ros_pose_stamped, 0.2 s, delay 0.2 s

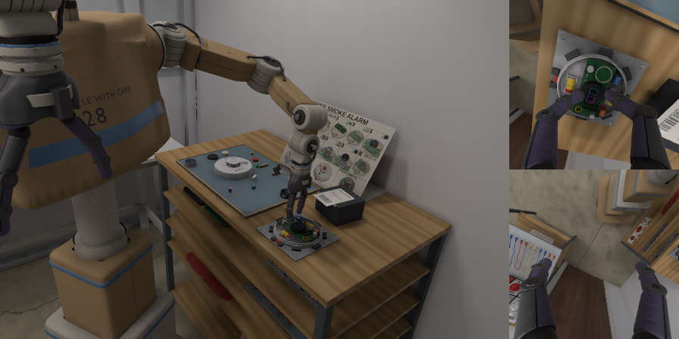R 292 -288 464, 0 0 -100, 0 100 0, 126, tips 0 -74 146, 0 74 147. L 387 396 70, 0 1 -100, 11 99 1, 30, tips 0 24 146, 0 -23 146. Base. Camera 666 -553 707, -36 82 -45, 90 43 5
right_pose: {position: {x: 0.2918, y: -0.2883, z: 0.4638}, orientation: {x: -0.001, y: -1.000, z: -0.001, w: 0.001}}
right_gripper: {position: 0.1261}
right_thumb: {thumb_x: 0.0000, thumb_y: -0.0744, thumb_z: 0.1461}
right_index: {index_x: 0.0000, index_y: 0.0737, index_z: 0.1467}
left_pose: {position: {x: 0.3868, y: 0.3958, z: 0.0703}, orientation: {x: 0.058, y: 0.998, z: 0.003, w: 0.001}}
left_gripper: {position: 0.0303}
left_thumb: {thumb_x: 0.0000, thumb_y: 0.0241, thumb_z: 0.1460}
left_index: {index_x: 0.0000, index_y: -0.0228, index_z: 0.1462}
base: {forward: 0.0000, left: 0.0000, turn_left: 0.000}

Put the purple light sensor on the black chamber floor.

right_pose: {position: {x: 0.2905, y: -0.2871, z: 0.4642}, orientation: {x: -0.001, y: -1.000, z: -0.001, w: 0.001}}
right_index: {index_x: 0.0000, index_y: 0.0736, index_z: 0.1468}
left_pose: {position: {x: 0.2876, y: 0.4351, z: 0.0779}, orientation: {x: -0.040, y: 0.999, z: 0.001, w: 0.000}}
left_gripper: {position: 0.0306}
left_index: {index_x: 0.0000, index_y: -0.0231, index_z: 0.1462}
